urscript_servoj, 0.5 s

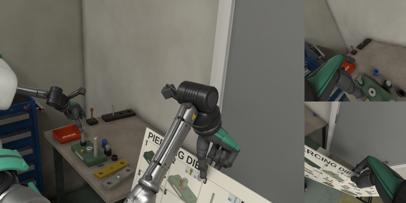R joints 112 76 -64 90 87 -106 12, 443 -439 403, -18 -1 -98, 98 2 -18, 0, tips 15 39 124, 24 49 125, 6 52 124, -10 43 56, -22 42 51. L joints 111 80 -115 117 43 -69 116, 529 388 135, 34 -16 -93, -50 -86 -3, 96, tips 15 12 123, 24 -106 124, 7 -106 125, -10 -40 66, -22 -39 59. Torso joints 259. Base. Camera -98 -944 907, 55 73 -42, 81 -58 4
servoj([1.9485, 1.3190, -1.1107, 1.5688, 1.5231, -1.8420, 0.2102]) # right
rq_move(255) # right
set_thumb([0.015, 0.039, 0.124]) # right
set_index([0.024, 0.049, 0.125]) # right
set_middle([0.006, 0.052, 0.124]) # right
set_ring([-0.010, 0.043, 0.056]) # right
set_little([-0.022, 0.042, 0.051]) # right
servoj([1.9428, 1.3961, -2.0077, 2.0340, 0.7530, -1.2016, 2.0216]) # left
rq_move(0) # left
set_thumb([0.015, 0.012, 0.123]) # left
set_index([0.024, -0.106, 0.124]) # left
set_middle([0.007, -0.106, 0.125]) # left
set_ring([-0.010, -0.040, 0.066]) # left
set_little([-0.022, -0.039, 0.059]) # left
set_torso([0.259])
set_base([0.000, 0.000, 0.0000])

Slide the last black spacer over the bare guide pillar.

servoj([1.9517, 1.3158, -1.1091, 1.5672, 1.5229, -1.8470, 0.2117]) # right
set_thumb([0.025, 0.074, 0.105]) # right
set_index([0.016, 0.027, 0.113]) # right
set_middle([0.005, 0.037, 0.117]) # right
set_ring([-0.011, 0.042, 0.056]) # right
set_little([-0.021, 0.041, 0.051]) # right
servoj([1.9513, 1.2450, -1.9628, 1.9532, 0.8823, -1.2392, 1.8600]) # left
rq_move(69) # left
set_thumb([0.015, -0.005, 0.124]) # left
set_index([0.024, -0.087, 0.125]) # left
set_middle([0.006, -0.091, 0.125]) # left
set_little([-0.021, -0.039, 0.059]) # left
set_base([0.000, 0.000, 0.0001])
